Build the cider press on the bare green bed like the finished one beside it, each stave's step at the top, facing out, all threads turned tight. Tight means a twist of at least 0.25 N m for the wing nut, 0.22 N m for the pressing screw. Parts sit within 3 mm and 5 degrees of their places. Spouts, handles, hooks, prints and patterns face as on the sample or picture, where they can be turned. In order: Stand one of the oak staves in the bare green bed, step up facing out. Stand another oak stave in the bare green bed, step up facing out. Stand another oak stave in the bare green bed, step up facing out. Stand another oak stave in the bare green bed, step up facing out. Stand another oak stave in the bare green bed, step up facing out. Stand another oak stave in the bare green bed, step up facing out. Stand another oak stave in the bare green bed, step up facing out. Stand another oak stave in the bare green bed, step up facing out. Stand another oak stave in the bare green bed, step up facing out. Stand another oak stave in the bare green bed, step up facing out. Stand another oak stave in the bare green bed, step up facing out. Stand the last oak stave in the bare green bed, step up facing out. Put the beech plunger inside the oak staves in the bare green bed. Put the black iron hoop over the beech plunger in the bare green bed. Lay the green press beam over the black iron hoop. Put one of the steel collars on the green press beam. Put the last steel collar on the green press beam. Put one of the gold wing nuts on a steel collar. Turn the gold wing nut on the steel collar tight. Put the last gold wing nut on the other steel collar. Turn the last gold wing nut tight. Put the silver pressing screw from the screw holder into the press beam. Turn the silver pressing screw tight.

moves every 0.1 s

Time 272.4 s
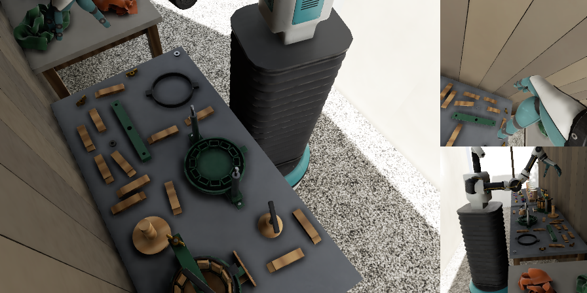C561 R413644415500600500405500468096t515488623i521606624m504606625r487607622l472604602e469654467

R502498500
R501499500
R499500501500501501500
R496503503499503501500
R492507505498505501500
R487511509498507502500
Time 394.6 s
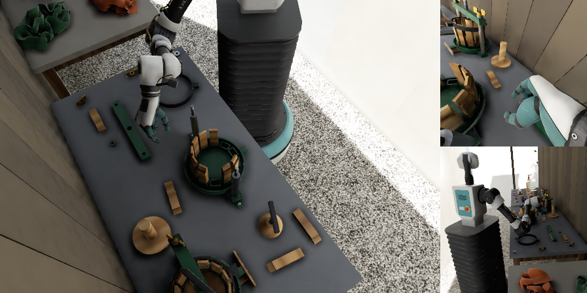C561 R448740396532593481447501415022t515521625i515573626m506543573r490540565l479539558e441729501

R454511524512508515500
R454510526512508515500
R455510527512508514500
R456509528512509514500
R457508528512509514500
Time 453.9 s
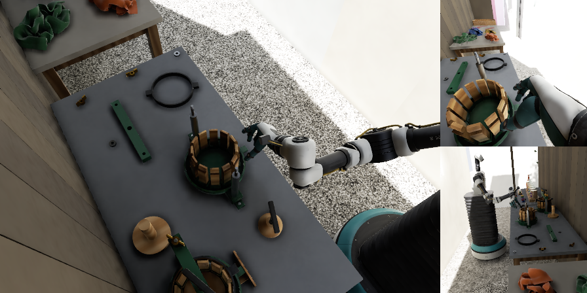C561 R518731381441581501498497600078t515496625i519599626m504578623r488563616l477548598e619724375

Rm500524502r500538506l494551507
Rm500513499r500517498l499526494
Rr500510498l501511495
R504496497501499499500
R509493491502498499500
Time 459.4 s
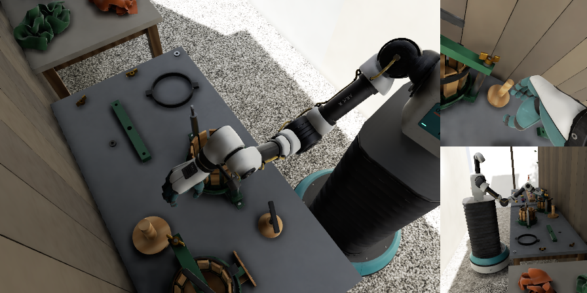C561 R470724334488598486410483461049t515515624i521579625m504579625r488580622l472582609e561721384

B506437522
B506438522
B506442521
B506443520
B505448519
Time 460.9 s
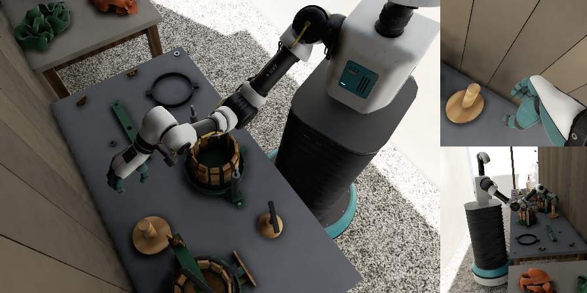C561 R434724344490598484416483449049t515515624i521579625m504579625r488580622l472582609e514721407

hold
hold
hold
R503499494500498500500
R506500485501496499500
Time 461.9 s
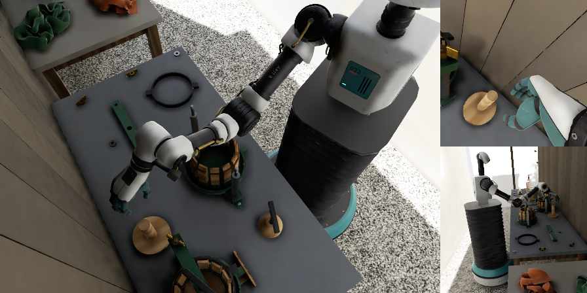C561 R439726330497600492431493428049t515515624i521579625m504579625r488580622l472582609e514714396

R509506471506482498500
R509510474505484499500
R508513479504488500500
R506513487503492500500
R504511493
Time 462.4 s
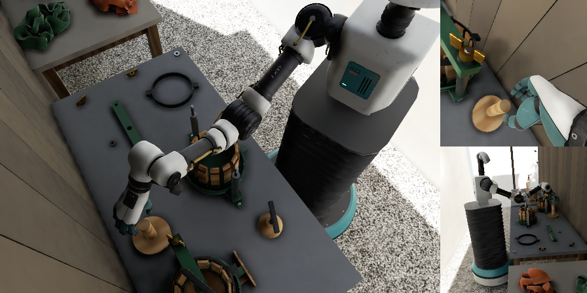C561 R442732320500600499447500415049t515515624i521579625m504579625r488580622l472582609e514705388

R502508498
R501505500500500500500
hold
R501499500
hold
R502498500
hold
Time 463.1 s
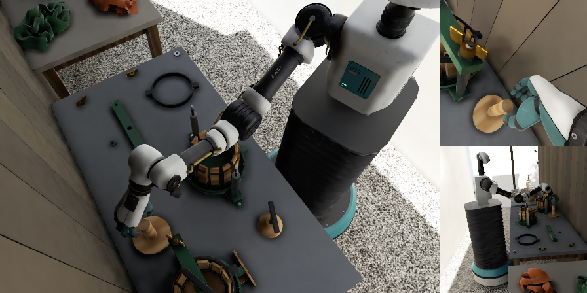C561 R442735319500600500448500415049t515515624i521579625m504579625r488580622l472582609e514705388

R502501500
R503505500
R504510499
R504512499500500501500
R503511500
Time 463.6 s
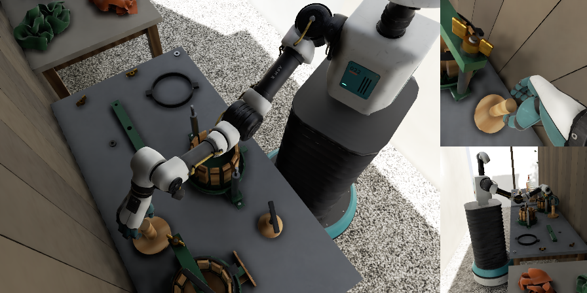C561 R442739319500600500448500415049t515515624i521579625m504579625r488580622l472582609e515707388

R502510500
R502507500
R502503500
hold
hold
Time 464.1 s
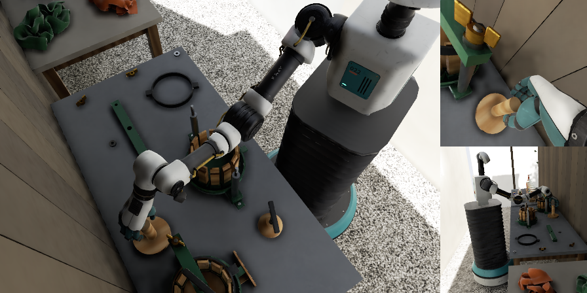C561 R443742319500600500448500415049t515515624i521579625m504579625r488580622l472582609e515708389

Rt500505500i500495500m500495500r500495500l500496500
hold
Rt500505500i500495500m500495500r500495500l500496500
Rt500504500i500495500m500495500r500495500l500496500
Rt500504500i500495500m500495500r500495500l500496500
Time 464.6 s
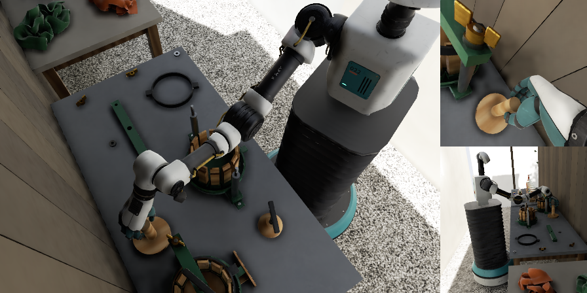C561 R443742319500600500448500415036t515521624i521572625m504572625r488572622l472576609e516708389

Rt500504500i500495500m500495500r500495500l500496500
Rt500504500i500495500m500495500r500495500l500496500
Rt500504500i500495500m500495500r500495500l500495500
Rt500499500i500494500m499500500r500495500l500495500
Rt500506499i500497499m500499499r500495500l500493500
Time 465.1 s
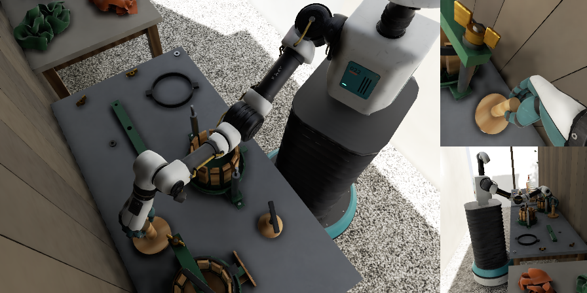C561 R443742319500600500448500415029t515523625i521566626m504568626r488565622l472569609e515708389

Rt501514496i500495498m500497498
Rt501518496i499494498m500496499
Rt501516496m500496499
Ri499492498m500494499r500499500l500499500
R501495500
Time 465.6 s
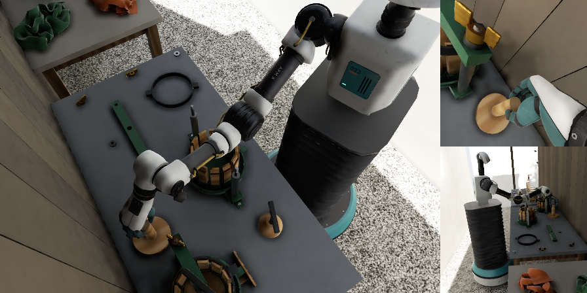C561 R443742319500600500448500415026t515526624i521567626m504568626r488562622l472564609e516708389

R501491501
R501484500
R501477500t501516496i500490497m501493497
R502473500t501518495i500489497
R502473501t501520494i500488496m501492497
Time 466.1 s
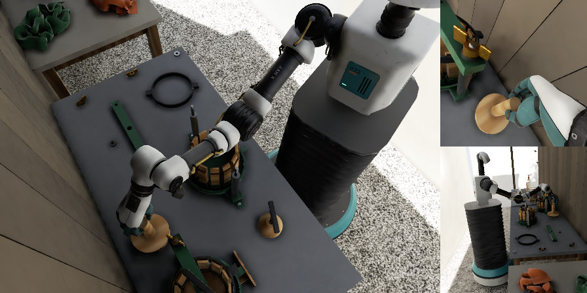C561 R442734319499600500448500415026t515526624i521566625m504568626r488561622l472564609e515707388

R502479501
Ri499489497
R501495500t502520494
hold
hold
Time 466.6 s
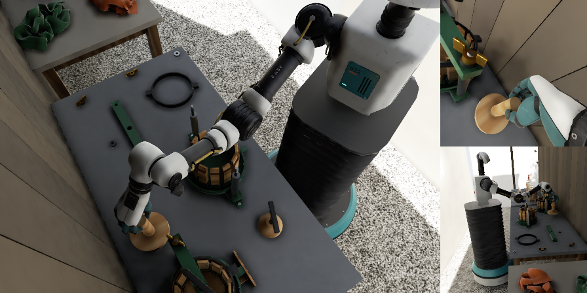C561 R442731319500600500448500415026t515526624i521566625m504568626r488561622l472564609e514705387

R502496500
R502492500e499493500
R502486500e499486500
R501478500e499476501
R502473501e500471501
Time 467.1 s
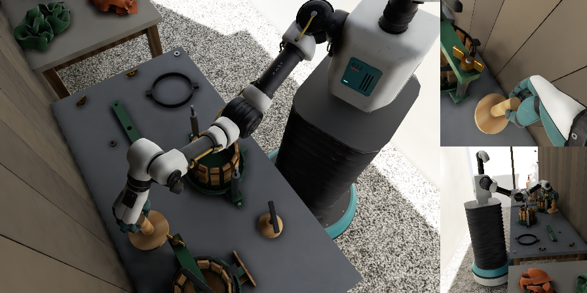C561 R442726319500600500448500415026t515526624i521566625m504568626r488561622l472564609e514701387

R502467501e499467500
R502470500e500469500
R502475500e500471501
R502478500e500472501
R501478500e500472502
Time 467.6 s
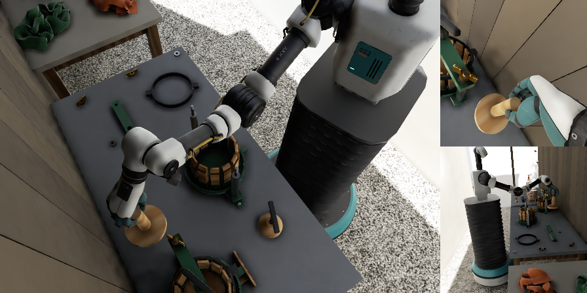C561 R442714319500600500448500415026t515526624i521566625m504568626r488561622l472564609e514687387

R502476500e500472501
R502476501e500473501
R502477501e500474501
R502479501e500474501
R502477500e500473501
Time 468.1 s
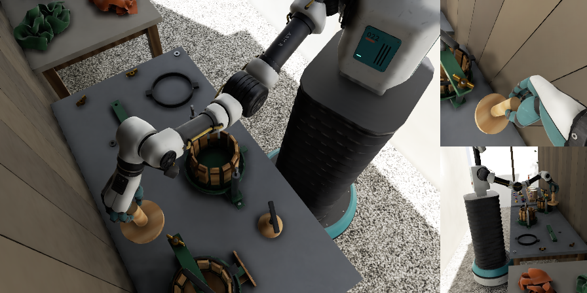C561 R442703319500600500448500415026t515526624i521566625m504568626r488561622l472564609e515675388

R502475500e499472500
R502475500e499472500
R502478501e499474501
R502483500e499478501
R502490500
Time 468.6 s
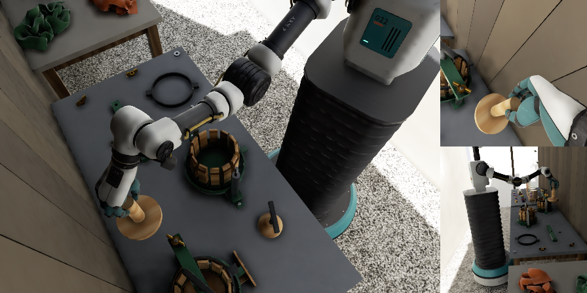C561 R442694319500600500448500415026t515526624i521566625m504568626r488561622l472564609e515663388

hold
hold
hold
hold
hold
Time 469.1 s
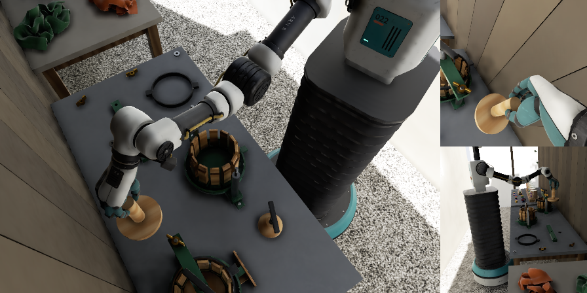C561 R442694319500600500448500415026t515526624i521566625m504568626r488561622l472564609e515662388

R505496505500499500500
R509496511500496500500
R516496520500491500500
R522496526500486500500
R525496530500482500500
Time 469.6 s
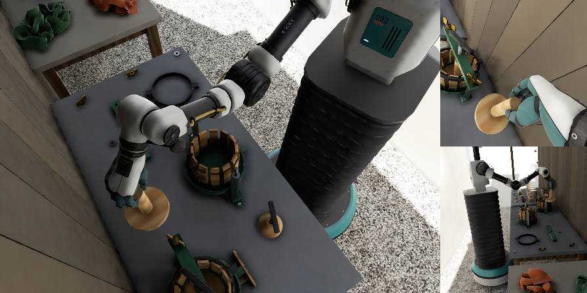C561 R448693326499600500459499409026t515526624i521566625m504568626r488561622l472564609e516670393

R526496530500480500500
R526496530500480500500
R526496529500480500500t502519495m500491497
R525497529500479500500
R524497529500479500500
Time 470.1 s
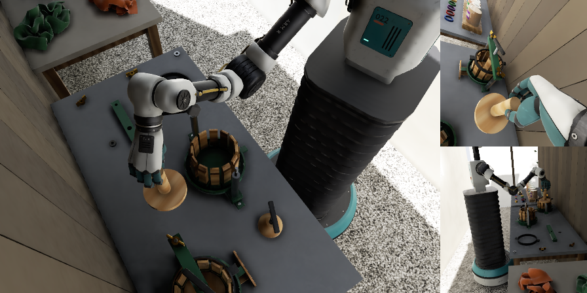C561 R459693339499600499489499401026t516526624i521566625m504568626r488561622l472564609e515681407

R525497529500479500500
R525497530500480500500
R525497529500480499500
R524497529500480499500
R524498528500479499500
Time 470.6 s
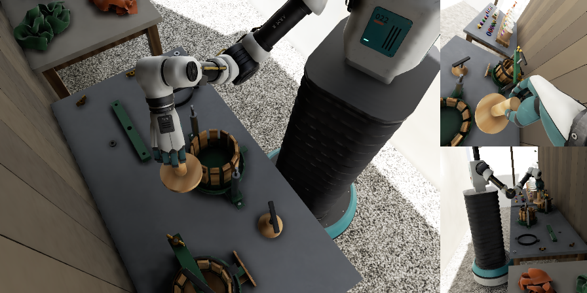C561 R471692354499600498525499403026t516526624i521566625m504568626r488561622l472564609e512685423

R524498529500479500500
R525498529500479500500
R525498529500480500500
R524499528500480499500
R524500529500480499500
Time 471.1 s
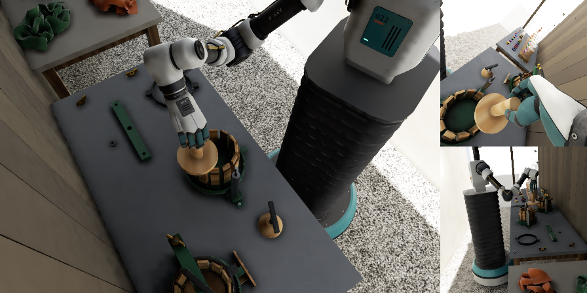C561 R481693367499600497554499416026t516526624i521566625m504568626r488561622l472564609e509685440

R524501529500479499500
R524502528500480500500t500519494m501491496
R522504525500482499500
R518507521500486499500
R512509513500492499500
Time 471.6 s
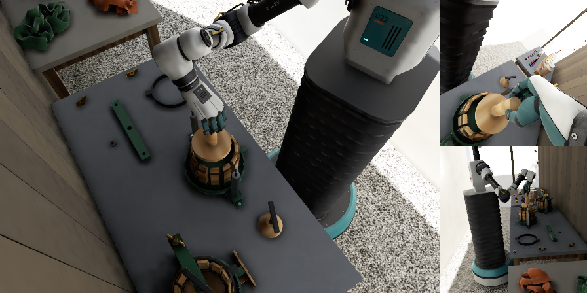C561 R491695379500600497577498436026t515526624i521566625m504568625r488561622l472564609e507682455

R506510506500497500500
R503508501
R501506499
hold
hold
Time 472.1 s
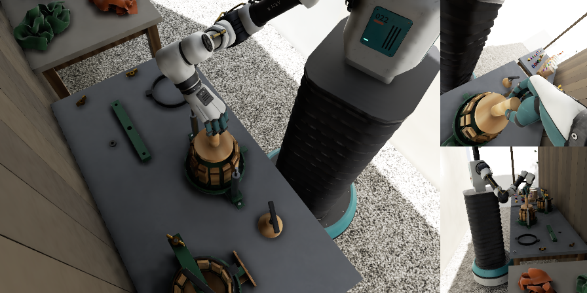C561 R493700381500600497578498438026t515526624i521566625m504568625r488561622l472564609e509683457

hold
hold
hold
hold
hold
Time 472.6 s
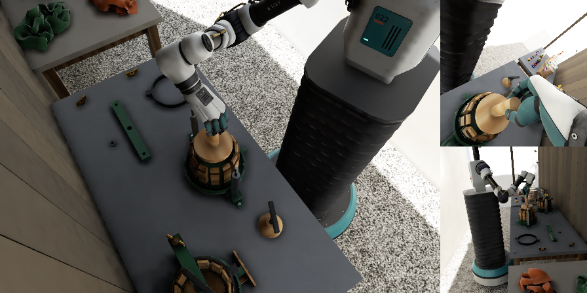C561 R493700381500600497578498438026t515526624i521566625m504568625r488561622l472564609e509683457

R501498499
hold
hold
hold
R502503500
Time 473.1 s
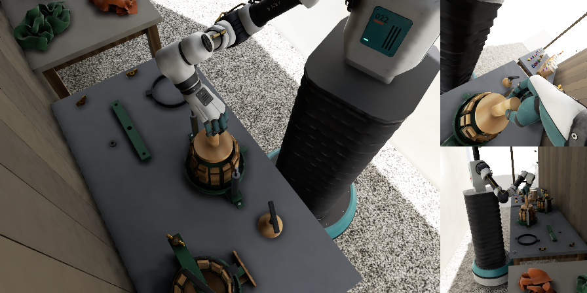C561 R492700381500600497578498438026t515526624i521566625m504568625r488561622l472564609e509683457

R502508500
R503513500501500501500
R503514499
R502520499
R501525499
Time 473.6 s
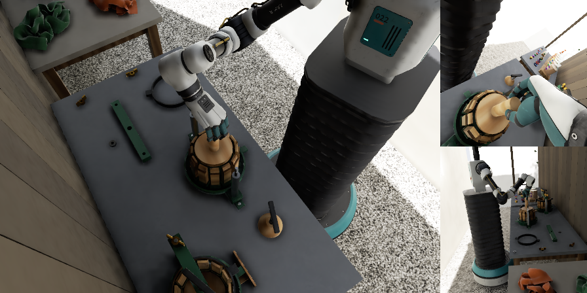C561 R493708381499600498578499438026t515526624i521566625m504568625r488561622l472564609e513687456

R501529499
R501530500
R502530500
R502530500
R502528500
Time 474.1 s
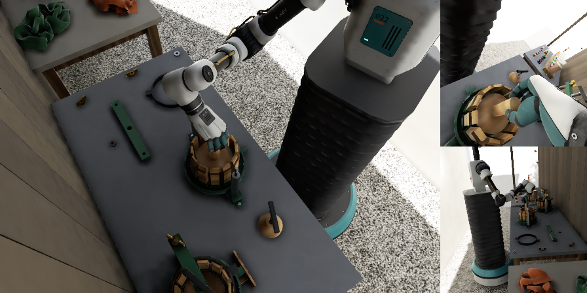C561 R493722381500600498578499438026t515526624i521566625m504568625r488561622l472564609e520693454

R501525500
R501519499
R501515500
R501512500
R501510500
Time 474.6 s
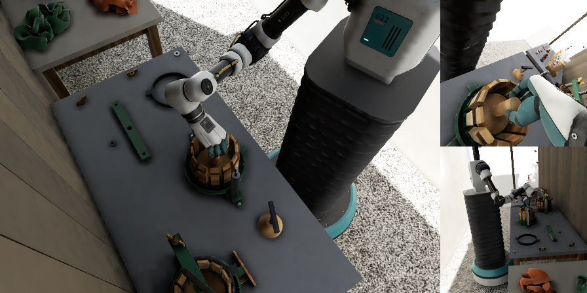C561 R493733381499600498578499438026t515526624i521566625m504568625r488561622l472564609e524696452

R501505499
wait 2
R501499500t502515497i499492498m500493498
Rt500505499i500497499m500498499
Rt500499500i500501500m500501500r500501500l500501500
Rt500497500i500503500m500503500r500504500l500504500
Rt500495500i500505500m500505500r500506500l500506500
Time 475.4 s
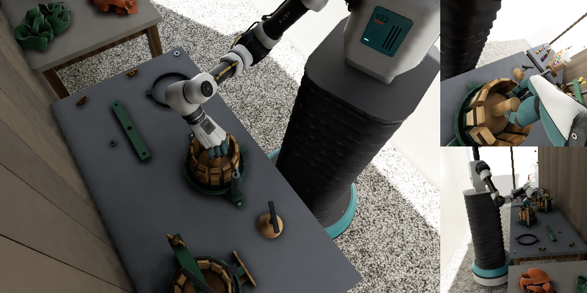C561 R493735381499600498578499438031t515523624i521568625m504570625r488563622l472566610e525697452

Rt500492500i500511500m500509500r500515500l499514500
Rt500494500i500508500m500506500r500510500l501512500
Rm500503500r500509500
Rr500503500
hold
R501497499
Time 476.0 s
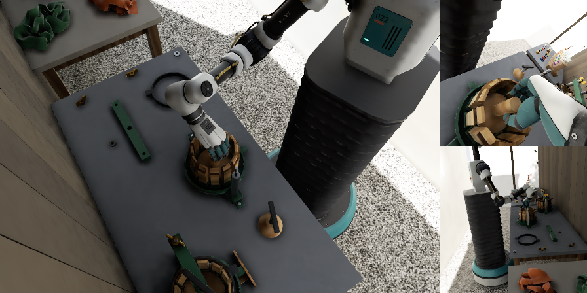C561 R493735381499600498578499438045t515517624i521577625m504577625r488577622l473579610e525697452

R501490499
R500481500
R496474501501501499500
R489472505502503499500t500507500i500494500m500494500r500494500l500496500
R474478512504508498500t500513500i500488500m500488500r500488500l500490500
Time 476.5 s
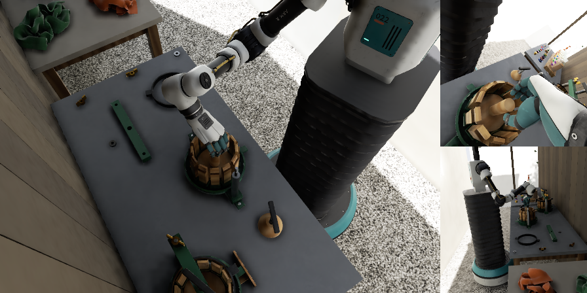C561 R491727382500600499578499437043t515518624i521576625m504576625r488576622l473578610e521694453

R460487520505513497500t500512500i500488500m500488500r500488500l500490500
R453498528506518495500r500494500l500493500
R453505531506519496500t500505499i499497499m500498499r500495500l500493500
R457510534505520497500t500503500i500496500m500496500l500496500
R462513535504520498500t500502500i500498500m500499500l500496500
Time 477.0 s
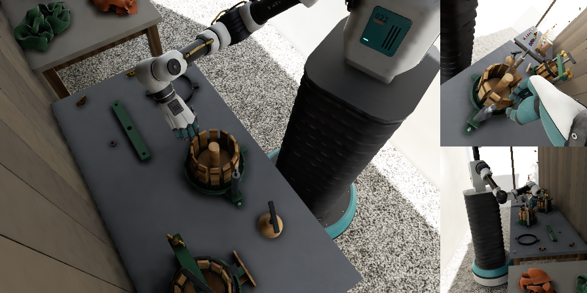C561 R470726395507600507558501418017t515531624i521563625m504564625r488563622l473565610e510682461

R467515536504521499500t501509497i500494498m500497499
R470516535504521500500t500503499i500498499m500499499
R473516533504521501500t501509497i500495499m500497499
R476516532503520501500t500498501i500502501m500501501
R479517531503520501500t500506499i500498500m500499500
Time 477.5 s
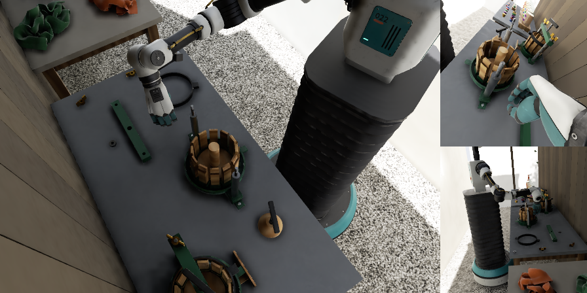C561 R455734411511599510526506404005t516539622i521558624m504560624r488562622l473563610e507675471

R481516531504520502500t499493502i500503501m500502501
R482516529504520502500t500502500i500498500m500499500
R484516529504520503500t499494502i500503501m500500501
R485516528504520503500
R486516529504521503500
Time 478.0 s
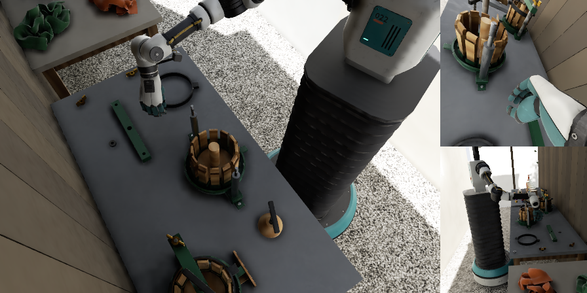C561 R446743426512599512492513401011t515534624i521560625m504561626r488562622l473563610e509671479

R487517529504521503500
R488518529505520502500
R488518529505519502500
R489519530506519502500
R490521530506518503500
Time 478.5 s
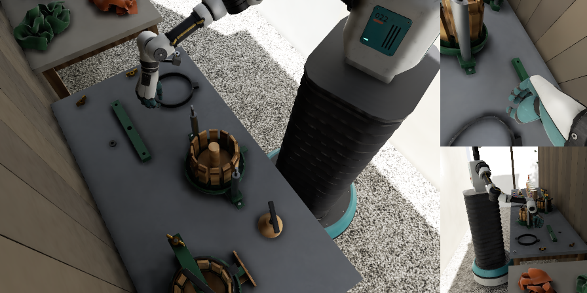C561 R439752441513598515459519411013t515533624i521561625m504561626r488562622l473563610e511671482

R492522527505515503500
R495518520504510502500
R498513512502505501500
R499508506501502501500
R500505502501500501500
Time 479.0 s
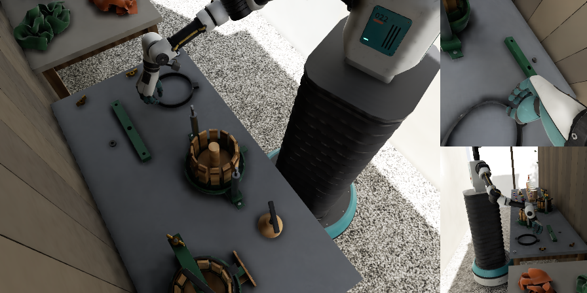C561 R436761450514597518445523419013t515533624i521561625m504561626r488562622l473563610e513675480

R501502500
hold
hold
hold
R502503499
R502508499500499500500
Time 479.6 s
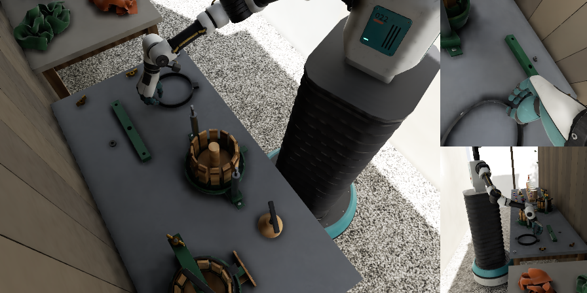C561 R436763451513597519446523419013t515533624i521561625m504561626r488562622l473563610e513676478

R503512499
R503511499500498501500
R503511500500499501500
R502509500
hold
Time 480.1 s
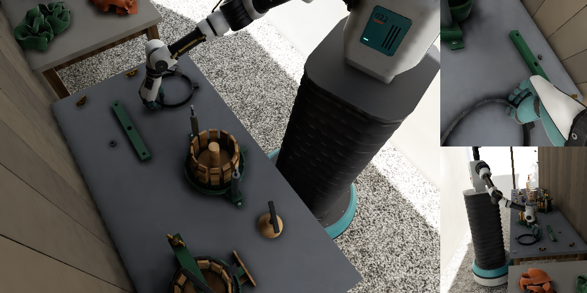C561 R437769451512597519447522418013t515533624i521561625m504561626r488562622l473563610e513680473

R501500499
hold
Rt500505500i500495500m500494500r500494500l500494500
hold
Rt500505500i500494500m500494500r500494499l500494500
Rt500505500i500494500m500494500r500494499l500494499
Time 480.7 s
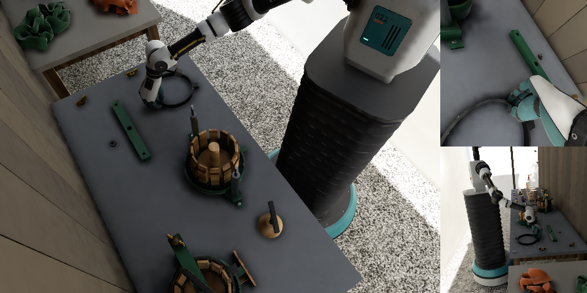C561 R437770451512597519447522418004t515537625i521556626m504556626r488556622l472557610e513680473

Rt500505500i500494500r500495500
Rt501507497i500496498m500497498r500495500l500495500
Rt503521491i499491495m501495496
Rt505533483i498485492m501491494
R501495499t505534481i498483491m501490494r501495498
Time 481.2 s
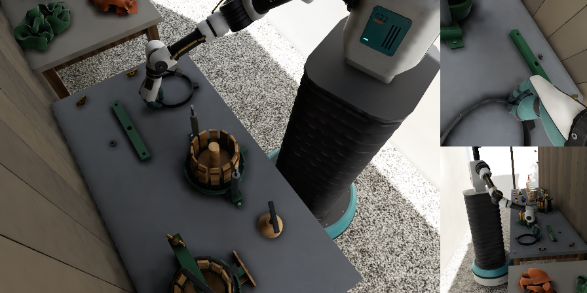C561 R437770451512597519447522418000t515540624i520554625m504554625r488551622l472551610e513680473

R501491499t505533482i499482491m500489494
R501486499
R502483500m500490495
R501478500i495483492
R501474500
